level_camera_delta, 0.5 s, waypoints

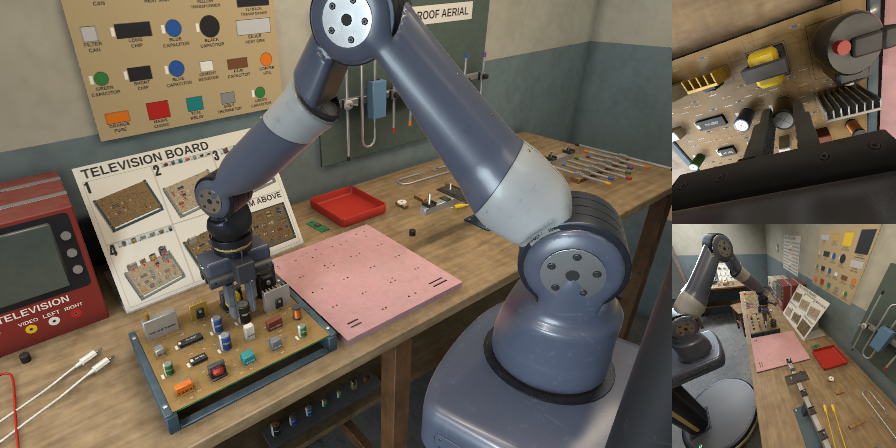R -185 512 661, 0 100 0, 82 0 57, 23. Base. Camera 564, -2 47 88, 100 4 0

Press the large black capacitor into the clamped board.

R500494500500500499512 B500500500
